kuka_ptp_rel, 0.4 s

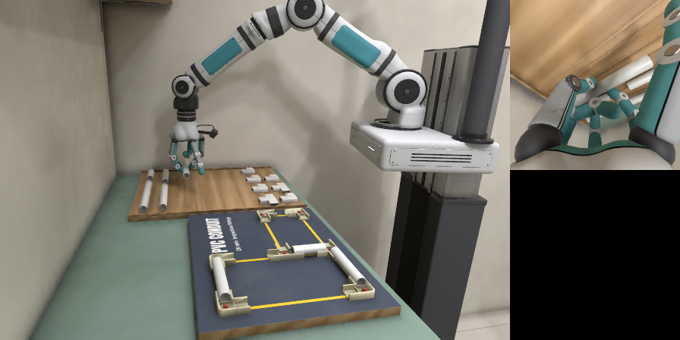R joints 4 48 80 0 52 -18, 694 -47 73, 0 0 -100, 97 23 0, 28, tips 0 -9 146, 111 -36 130, 17 23 146, -17 23 146, 20 6 93. Torso joints 728. Base. Camera 468 1034 387, 1 -96 -28, -100 -1 3

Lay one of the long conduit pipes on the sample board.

PTP_REL {A1 -6.48, A2 -10.60, A3 18.12, A4 0.00, A5 -7.49, A6 6.47}
GRIP(13.1)
